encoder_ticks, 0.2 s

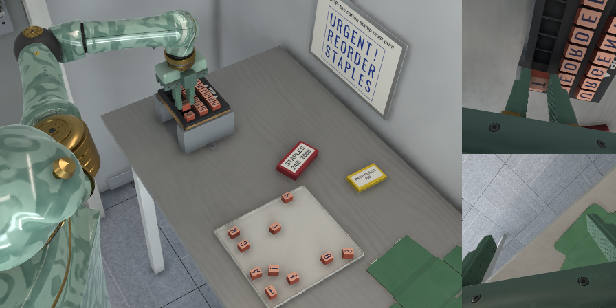R joints 122 48 -101 107 -110 112 -159, 467 -228 262, 0 0 -100, 0 100 0, 110. L joints 106 118 -98 104 121 -106 -37, 237 623 131, 1 -1 -100, 84 54 0, 21. Torso joints 290. Base. Camera 365 -373 1066, -1 66 -75, 100 2 0
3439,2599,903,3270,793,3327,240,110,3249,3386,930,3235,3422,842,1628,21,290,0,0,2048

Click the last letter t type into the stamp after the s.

3439,2599,903,3270,793,3327,240,110,3254,3384,910,3228,3407,863,1613,0,290,0,0,2048
